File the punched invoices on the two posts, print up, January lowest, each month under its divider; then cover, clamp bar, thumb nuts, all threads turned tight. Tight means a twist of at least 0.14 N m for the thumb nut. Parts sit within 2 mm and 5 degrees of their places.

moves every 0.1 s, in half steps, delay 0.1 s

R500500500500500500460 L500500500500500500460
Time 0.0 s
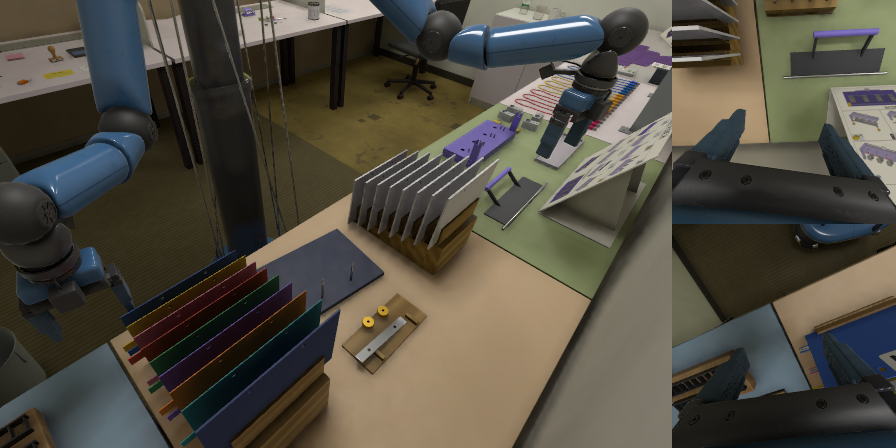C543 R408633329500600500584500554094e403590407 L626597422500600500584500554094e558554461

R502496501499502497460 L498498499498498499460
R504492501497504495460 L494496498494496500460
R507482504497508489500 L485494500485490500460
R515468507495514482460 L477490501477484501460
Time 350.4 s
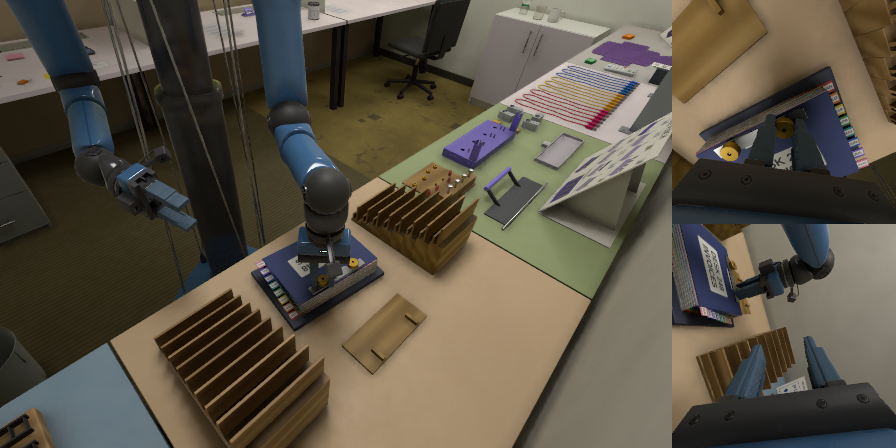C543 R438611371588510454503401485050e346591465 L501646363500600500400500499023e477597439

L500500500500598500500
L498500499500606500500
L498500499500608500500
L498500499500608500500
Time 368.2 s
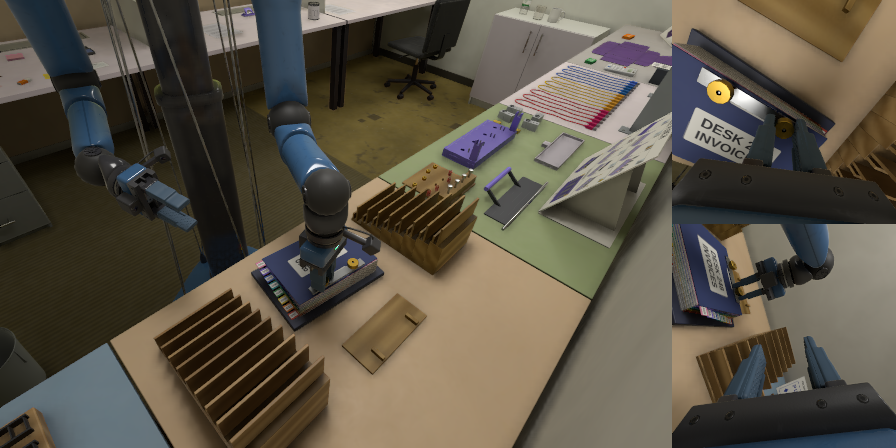C543 R438611371588510454503401485050e346591465 L501646363500600500444500417025e477597439

L500498500498584499500
L500498500498540499500
L500498500500512500500
hold
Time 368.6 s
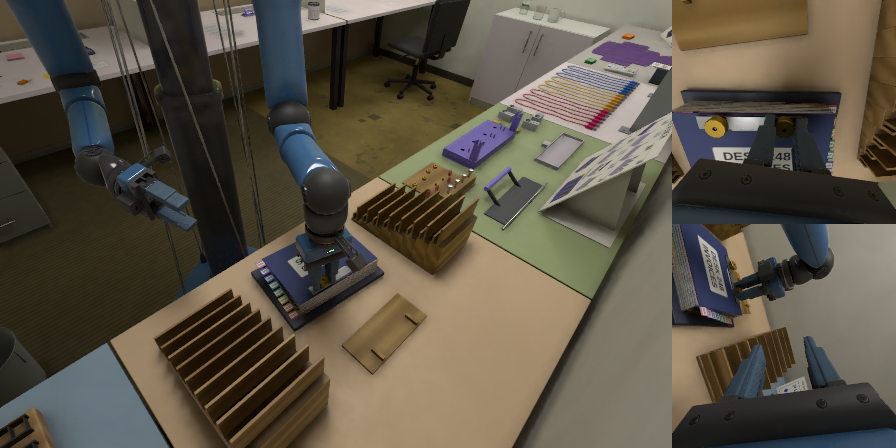C543 R438611371588510454503401485050e346591465 L501646363500600500412500452024e477597439

hold
L501500498500500500510
L501500498500500500508
hold
hold
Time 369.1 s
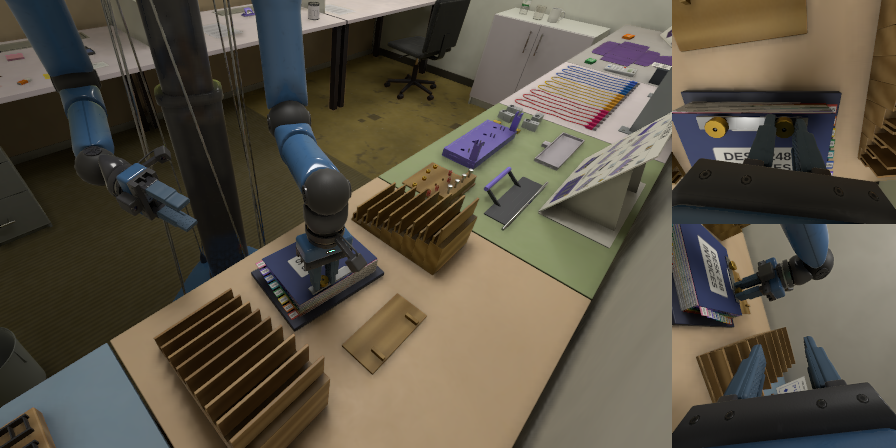C543 R438611371588510454503401485050e346591465 L501646363500600500412500453024e477597439

L500500500
hold
L499494502500500500538
L499488502
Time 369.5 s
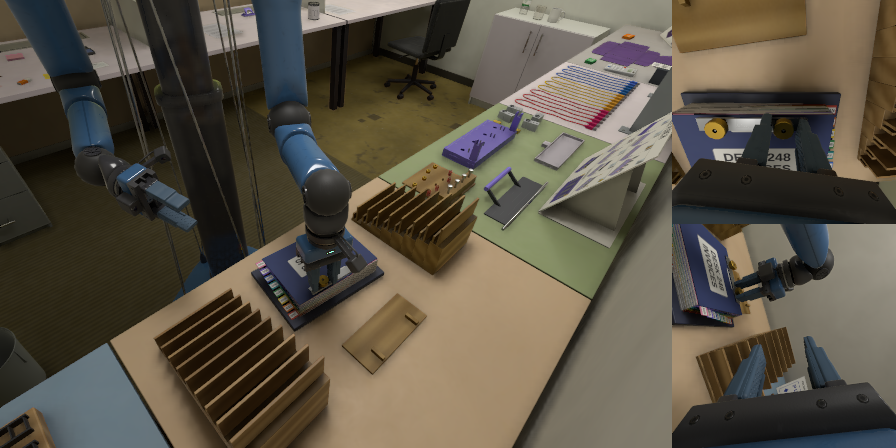C543 R438611370588510454503401485050e346591465 L501646363500600500412500453032e477597439

L500470500496500499500
L501444498492500498500
L501424496487500496500
L502416494477500493500
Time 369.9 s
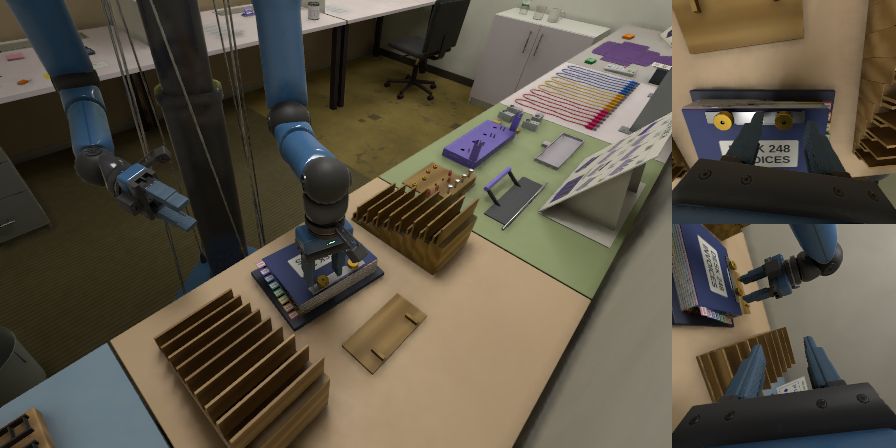C543 R438611371588510454503401485050e346591465 L501639363501600497412499453058e477597439

L502426494471500491500
L502446494471500491500
L502468494477500493500
L501488496485500495500
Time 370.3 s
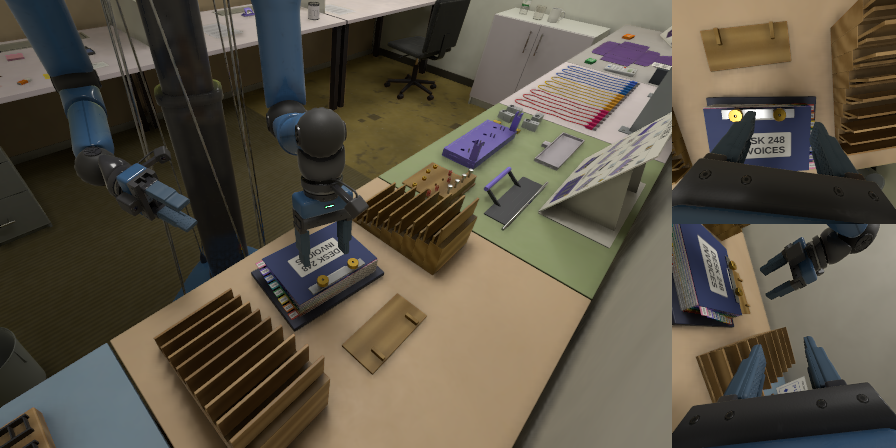C543 R438611371588510454503401485050e346591465 L501623361507597478412496453070e476599444

L501498496492500498500
hold
hold
hold
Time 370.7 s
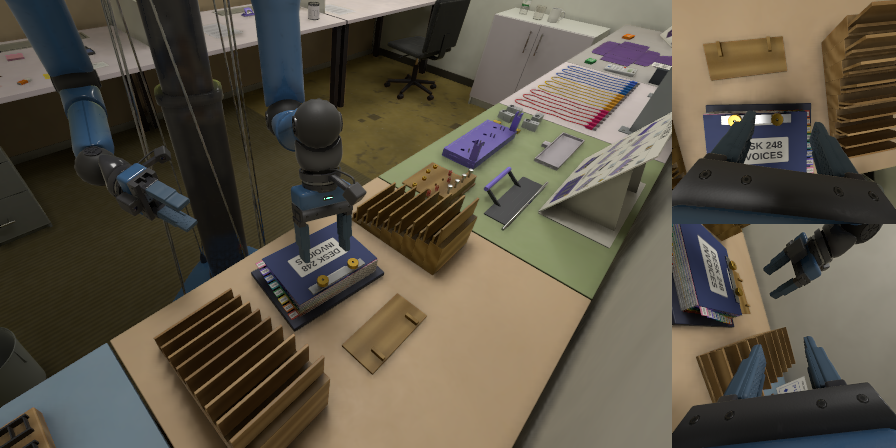C543 R438611371588510454503401485050e346591465 L501622361509595471412494454070e475600447

hold
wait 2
L500502500
hold
hold
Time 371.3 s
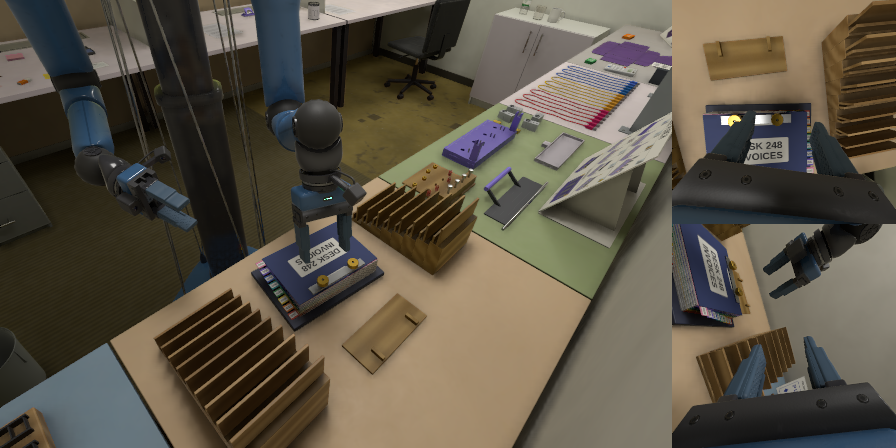C543 R438611371588510454503401485050e346591465 L501622361509595471412494454070e475600447

hold
hold
hold
hold
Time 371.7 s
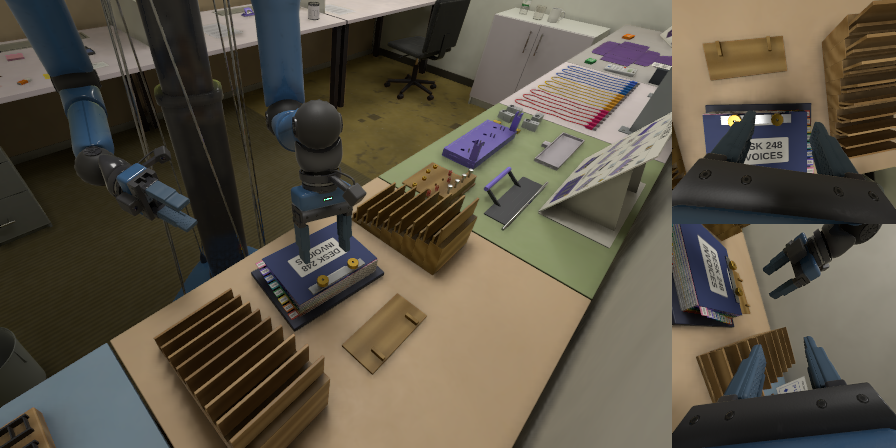C543 R438611371588510454503401485050e346591465 L501622361509595471412494454070e475600447

hold
hold
hold
hold
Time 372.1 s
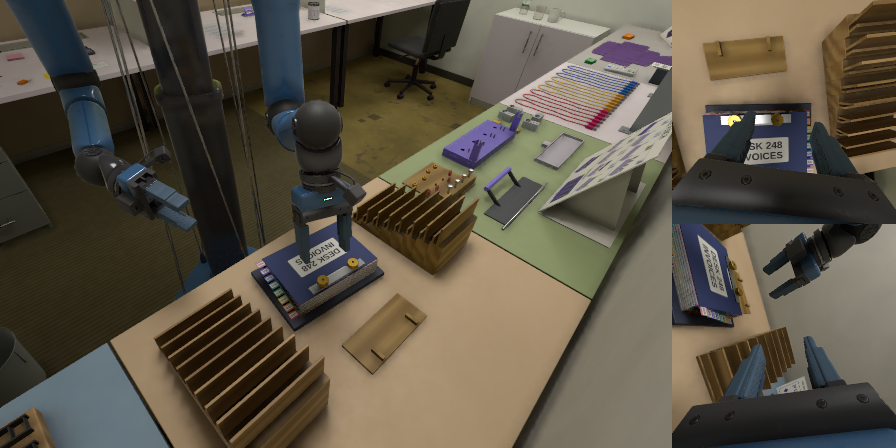C543 R438611371588510454503401485050e346591465 L501622361509595471412494454070e475600447

done
